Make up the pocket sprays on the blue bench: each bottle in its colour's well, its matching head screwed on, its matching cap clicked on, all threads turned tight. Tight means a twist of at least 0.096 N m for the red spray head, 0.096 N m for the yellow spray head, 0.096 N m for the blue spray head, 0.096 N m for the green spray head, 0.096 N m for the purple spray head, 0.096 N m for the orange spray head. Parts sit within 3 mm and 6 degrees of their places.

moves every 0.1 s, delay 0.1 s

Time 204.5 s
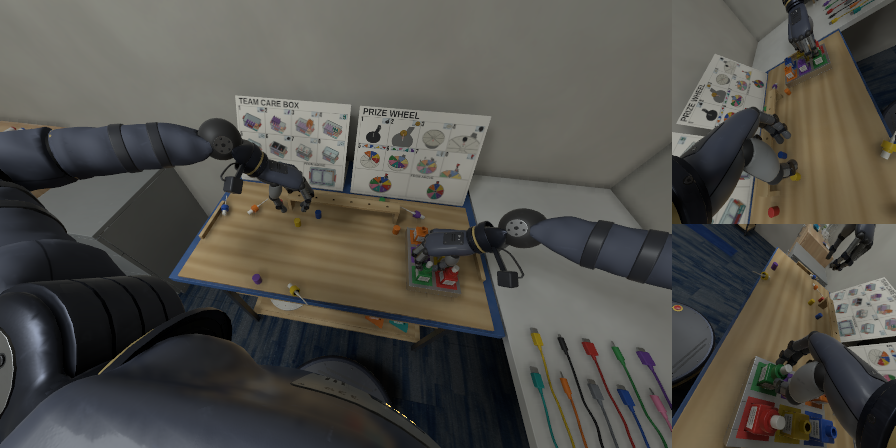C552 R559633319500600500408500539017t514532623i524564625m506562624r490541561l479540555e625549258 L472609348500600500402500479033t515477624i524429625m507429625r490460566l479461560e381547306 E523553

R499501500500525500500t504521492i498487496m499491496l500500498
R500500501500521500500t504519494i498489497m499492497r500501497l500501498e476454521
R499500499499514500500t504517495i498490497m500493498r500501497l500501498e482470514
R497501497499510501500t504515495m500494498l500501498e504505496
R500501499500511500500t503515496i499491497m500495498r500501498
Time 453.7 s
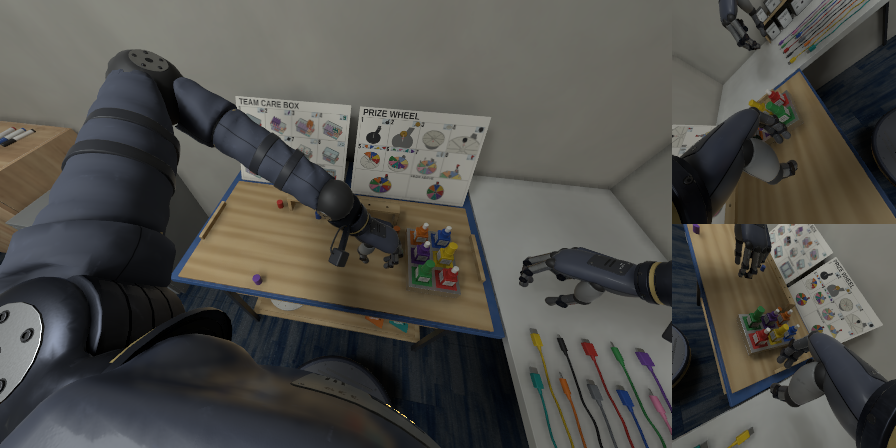C552 R601610294500600500447500585032t515523625i524571626m507570625r490541566l478539559e634550199 L521624318500600504401500511035t514478624i523428626m506428625r490458564l478461559e430538339 E523553

L440507500499506501500e428529467
L440506501499506501500r500501501e432527458
L439507500499505501500e437519450
L440506500499505501500e445514446
L441506500499506501500e454512444
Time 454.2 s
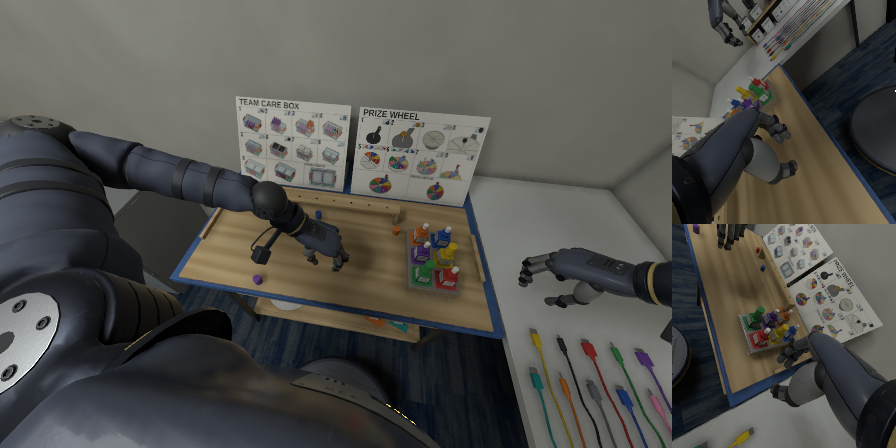C552 R601610294500600500447500585032t515523625i524571626m507570625r490541566l478539559e634550199 L490628318501600502402500520035t514478624i523428626m506428625r490460565l479461559e392551319 E523553

L440507501499506501500
L440507501499505501500
L441506501499505501500
L444506501499505501500
L455509501499505501500
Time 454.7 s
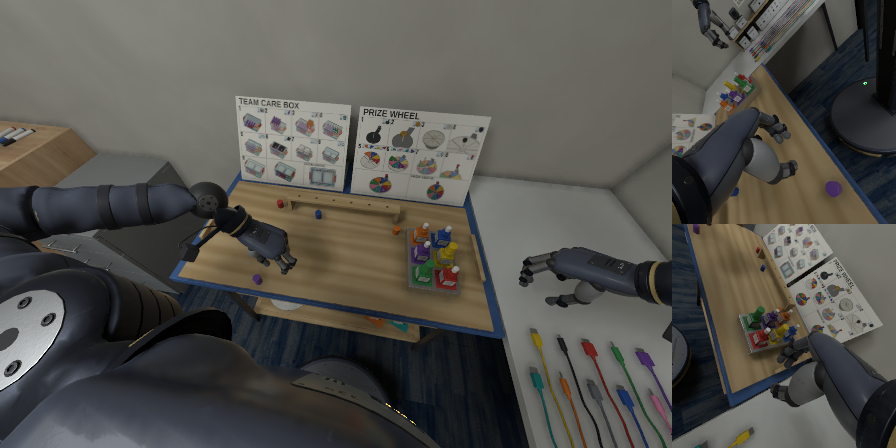C552 R601610294500600500447500585032t515523625i524571626m507570625r490541566l478539559e634550199 L458631318501600501404500529035t514478624i523428626m506428625r490460566l479461559e373556289 E523553

L468512502
L483514502499502501500
L494512501
L499508500
L500503500
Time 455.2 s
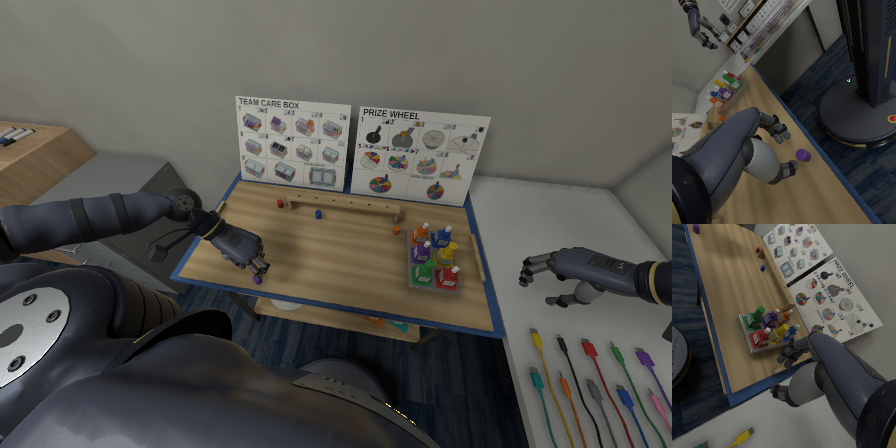C552 R601610294500600500447500585032t515523625i524571626m507570625r490541566l478539559e634550199 L444636318501600500406500534035t514478624i523428626m506428625r490460566l479461559e370556280 E523553

hold
hold
hold
L500510500
L500520500
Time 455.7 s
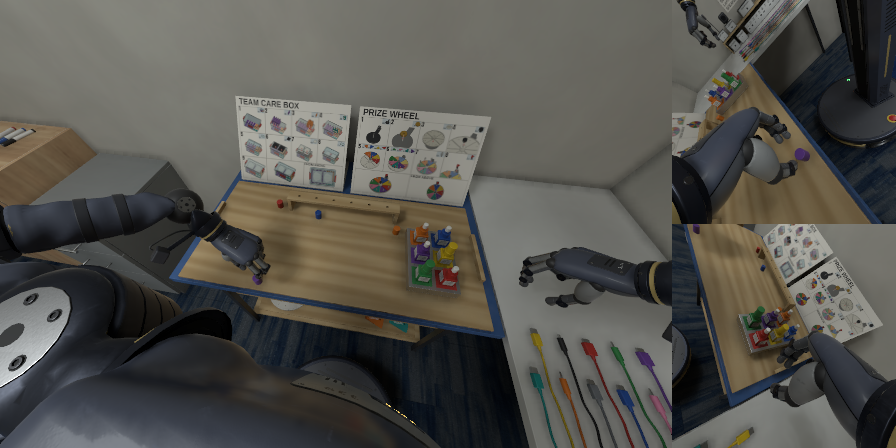C552 R601610294500600500447500585032t515523625i524571626m507570625r490541566l478539559e634550199 L444637318500600500406500534035t514478624i523428626m506428625r490460566l479461559e370556281 E523553

L499525500500499501500
L500523500
L500518500500500500500
L500511500t501496500i501505500m500504500
L500506500500499500500t501489500i501511500m500511500
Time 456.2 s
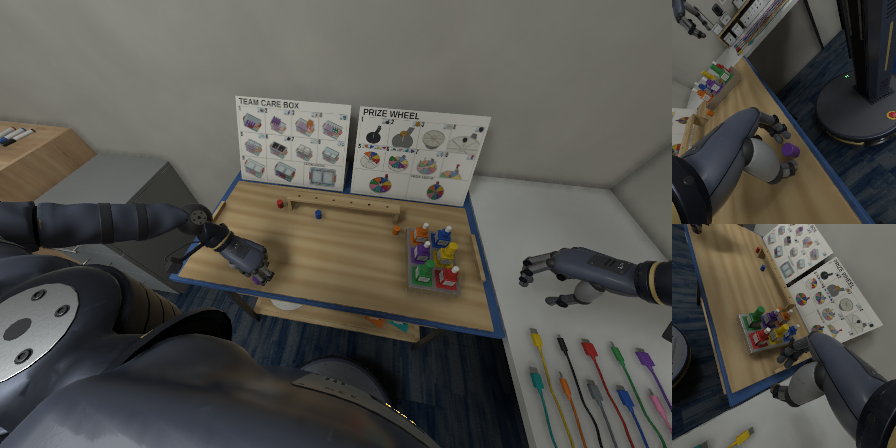C552 R601610294500600500447500585032t515523625i524571626m507570625r490541566l478539559e634550199 L444649318499600500406499533035t514478624i523428626m506428625r490460566l479461559e372556288 E523553

Lt501498500i500502500m500501500
Lt501491498i499505499m500503499r500500499l500500499
Lt500496500i500504500m500505500r500500501l501500500
Lt499497501i500505500m500504501
Lt499504501i500499500m500504501l500500501
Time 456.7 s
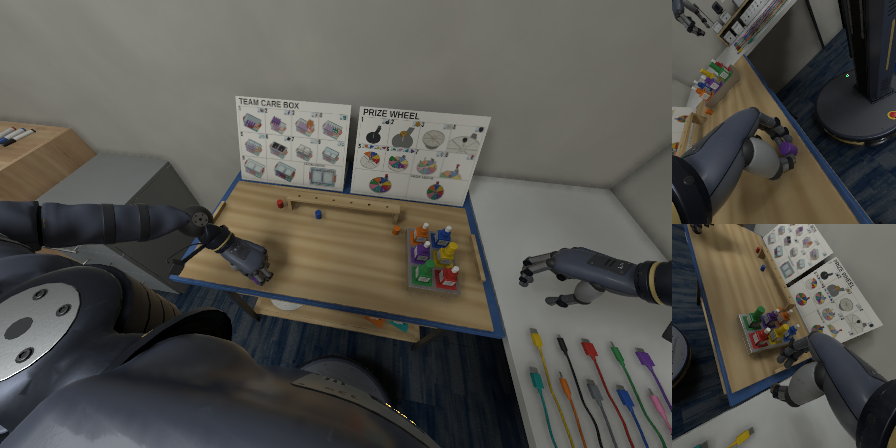C552 R601610294500600500447500585032t515523625i524571626m507570625r490541566l478539559e634550199 L444650318499600500405499532017t516469624i524437626m506437625r490460566l479461559e373556289 E523553

Lt500495498i499503499m500501499r500500499
L500500500500501500500t502486495i499507497m500504497r500500497l500500498
Lt501486496i499508498m500504497
L500500500m500506498r500500497l501500497
Li499508498m500506498r500500497l501499497
